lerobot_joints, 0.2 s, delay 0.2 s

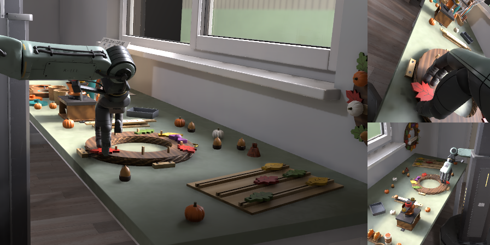R joints -73 -20 108 36 -77 -76, 38 279 41, 0 0 -100, -81 59 0, 48, tips 19 21 149, 31 90 150, 8 88 150, -13 49 77. Torso joints 762. Base. Camera 1035 -559 380, -64 74 -20, 75 66 5
{"j1.pos": -72.9, "j2.pos": -20.4, "j3.pos": 108.2, "j4.pos": 35.7, "j5.pos": -76.8, "j6.pos": -75.8, "grip.pos": 42, "thumb_x.pos": 19.4, "thumb_y.pos": 21.4, "thumb_z.pos": 148.9, "index_x.pos": 31.2, "index_y.pos": 89.6, "index_z.pos": 150.1, "middle_x.pos": 8.4, "middle_y.pos": 88.4, "middle_z.pos": 149.7, "ring_x.pos": -13.3, "ring_y.pos": 48.5, "ring_z.pos": 77.4, "t1.pos": 761.7, "forward.pos": 0.0, "left.pos": 0.0, "turn_left.pos": 0.0}

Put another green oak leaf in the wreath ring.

{"j1.pos": -72.9, "j2.pos": -20.7, "j3.pos": 110.6, "j4.pos": 35.4, "j5.pos": -78.5, "j6.pos": -74.5, "grip.pos": 46, "thumb_x.pos": 19.6, "thumb_y.pos": 19.1, "thumb_z.pos": 148.9, "index_x.pos": 31.3, "index_y.pos": 93.6, "index_z.pos": 150.1, "middle_x.pos": 8.5, "middle_y.pos": 92.5, "middle_z.pos": 149.7, "ring_x.pos": -13.3, "ring_y.pos": 48.5, "ring_z.pos": 77.5, "t1.pos": 761.7, "forward.pos": 0.1, "left.pos": 0.0, "turn_left.pos": 0.0}
